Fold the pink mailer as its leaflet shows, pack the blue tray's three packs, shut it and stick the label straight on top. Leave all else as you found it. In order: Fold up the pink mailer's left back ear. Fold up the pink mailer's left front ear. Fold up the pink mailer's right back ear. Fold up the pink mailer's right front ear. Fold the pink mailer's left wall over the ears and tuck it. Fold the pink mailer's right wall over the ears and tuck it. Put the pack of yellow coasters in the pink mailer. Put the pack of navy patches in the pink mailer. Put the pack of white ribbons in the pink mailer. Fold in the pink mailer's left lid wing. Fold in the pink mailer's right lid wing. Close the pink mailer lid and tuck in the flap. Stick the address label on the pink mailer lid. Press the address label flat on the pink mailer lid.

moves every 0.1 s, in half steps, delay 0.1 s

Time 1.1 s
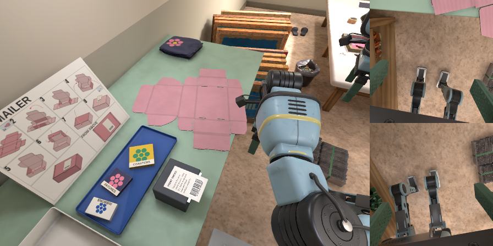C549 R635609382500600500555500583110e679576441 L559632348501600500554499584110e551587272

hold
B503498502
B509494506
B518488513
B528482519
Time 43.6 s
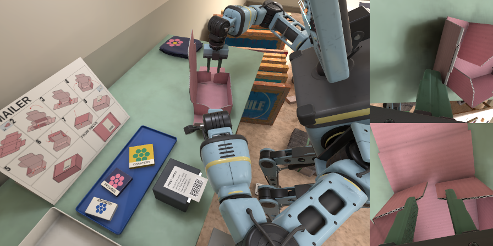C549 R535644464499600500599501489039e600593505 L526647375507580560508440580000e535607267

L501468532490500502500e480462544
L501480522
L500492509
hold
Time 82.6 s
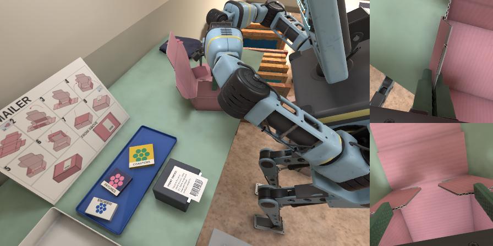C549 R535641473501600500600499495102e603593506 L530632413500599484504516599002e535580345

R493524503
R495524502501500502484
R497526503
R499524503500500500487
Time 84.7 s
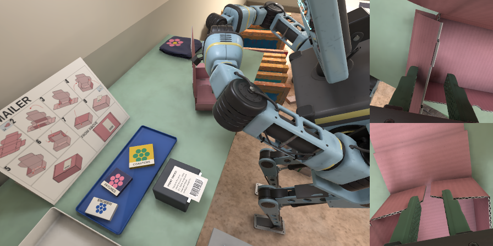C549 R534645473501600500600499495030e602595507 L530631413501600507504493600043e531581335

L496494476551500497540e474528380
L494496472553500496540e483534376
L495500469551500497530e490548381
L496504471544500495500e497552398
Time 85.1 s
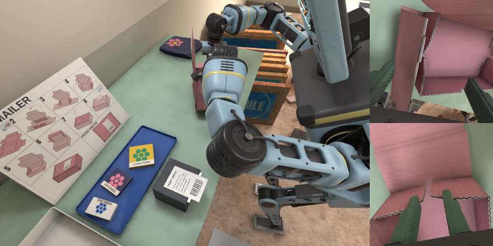C549 R534645473501600500600499495030e602595507 L530630408502592540504460592094e525587309

L496504482525502497500e501534440
hold
L497504503500500500500
hold
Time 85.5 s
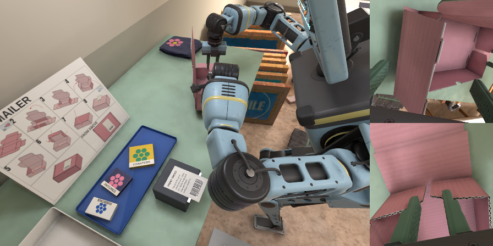C549 R534645473501600500600499495030e602595507 L530630403503581558504442581109e525594295

hold
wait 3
L495502502
hold
hold
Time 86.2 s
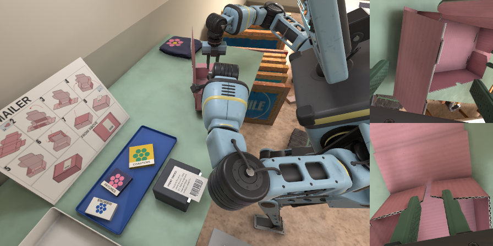C549 R534645473501600500600499495030e602595507 L530630403503581558504442581109e525594295

hold
L496534502504500498500
L497562503508500499500
L498566519510500498500
L498548534511500500500
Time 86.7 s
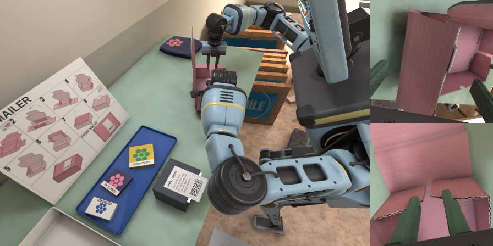C549 R534645473501600500600499495030e602595507 L530637403503580561503439579109e525598294

L499522540509500500500
L500496538509500500500
L499480531514500498500e499500512
L498476525521500497500
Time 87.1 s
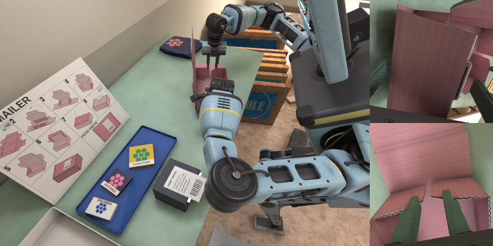C549 R534645473501600500600499495030e602595507 L530641411503575566503434575109e523603298

L497476523523500498500
L497480523523500498500
L498484525522500499500
L499488522517500499500
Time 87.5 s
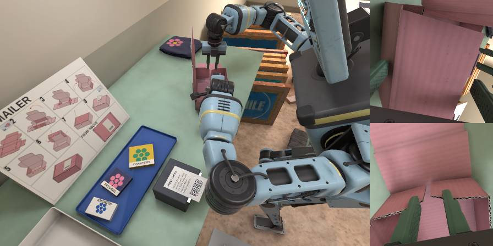C549 R534645473501600500600499495030e602595507 L530636416504563577502422563109e523606297

L499494516511500500500
hold
hold
hold
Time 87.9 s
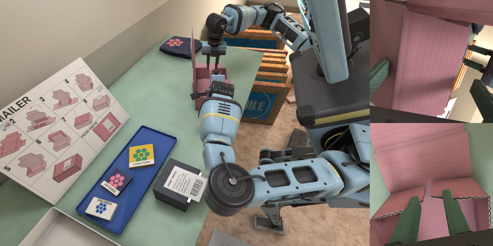C549 R534645473501600500600499495030e602595507 L530634418504556583502417556109e523608297

L497506497508500499500
L497510493514500498495
L496514491514500498500
L498514495511500500491
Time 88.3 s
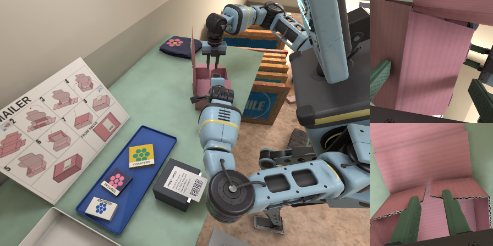C549 R534645473501600500600499495030e602595507 L530635417504552585502415552105e524611294

L497516497500500500500
L496518502485500500490e496480511
L496520506472500502500e493460532
L497522508463500501490
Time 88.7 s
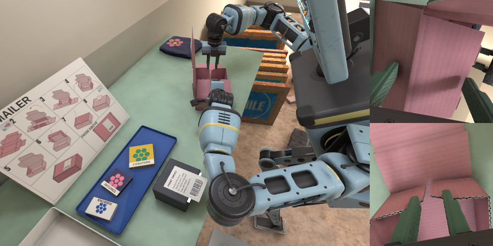C549 R534645473501600500600499495030e602595507 L530639416504555584502416555086e524612293

L496524506457500502500
L496526506452500502488
L496526506451500503500
L498522505455500503500
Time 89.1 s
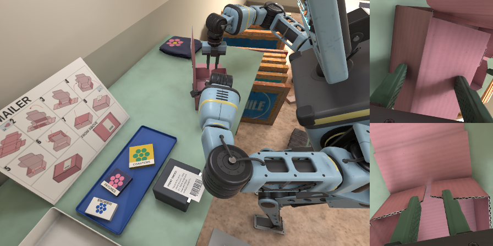C549 R534645473501600500600499495030e602595507 L530643417503579561503439579064e522603305

L499516503471500500500
L498508501489500500500
hold
L496506502
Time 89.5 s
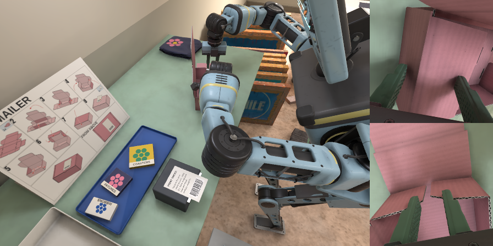C549 R534645473501600500600499495030e602595507 L530645417502588547504453588064e523597315

L496508502496500500492
L498522501484496507500e504482529
L498538501472494515492e512466550
L497550499467490524500e516464565
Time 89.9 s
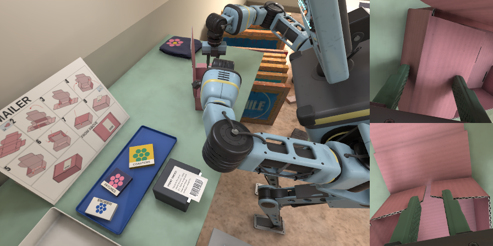C549 R534645473500600500600500495030e602595507 L530646417498591541504459591055e523595317

L496546500469490534492
L492530497474492538500
L492526497475492538488
L490520493475494536500
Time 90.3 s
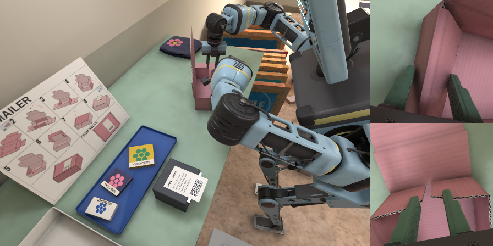C549 R534644473501600500600499495030e602595506 L530653416476595521505479598044e528587331

L492518497476498533490
L492510493481498526486
L493504490490500518490
L492506486494500507490
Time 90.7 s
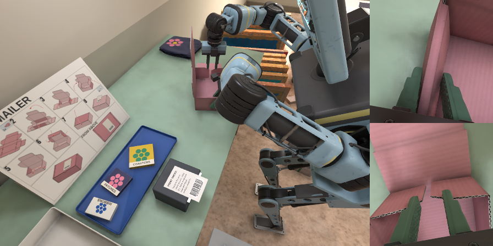C549 R534644473501600500600499495030e602595506 L530655414452588504504498600025e533582342

L492506486495500502490
R494528505501500502500 L493506490494500501490
L493506490494498501490
L493506490494498501490e503494503
